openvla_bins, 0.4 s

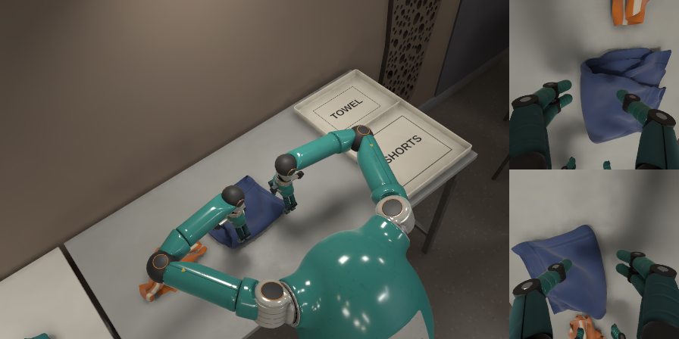R 95 113 1796, -3 54 84, 58 69 -43, 65, tips 0 -42 146, 12 40 146, -12 40 147. L -66 209 1736, 0 53 85, -58 -69 43, 65, tips 0 42 146, 12 -40 147, -12 -40 147. Base. Camera 2367, -7 -63 -77

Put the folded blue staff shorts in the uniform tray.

131 132 126 130 128 128 132 128 128 128 128 128 128 128 128 128 130 132 126 127 127 128 133 128 128 128 128 128 128 128 128 128 128 128 128
